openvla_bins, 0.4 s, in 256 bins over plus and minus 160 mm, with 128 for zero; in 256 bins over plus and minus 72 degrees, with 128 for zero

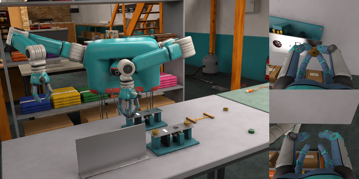R -423 43 1216, 6 96 27, -95 -3 31, 34, tips 0 -24 123, 24 0 123, 0 24 123, -24 0 123. L -26 109 1210, 5 96 28, -14 29 -95, 19, tips 0 16 123, 16 0 123, 0 -16 123, -17 0 123. Camera 522, -5 -96 -28

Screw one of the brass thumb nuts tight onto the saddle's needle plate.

128 128 128 128 128 128 69 128 128 128 128 128 128 128 128 128 128 128 128 128 128 128 132 212 153 9 128 128 128 128 128 128 128 128 128 128 128 128
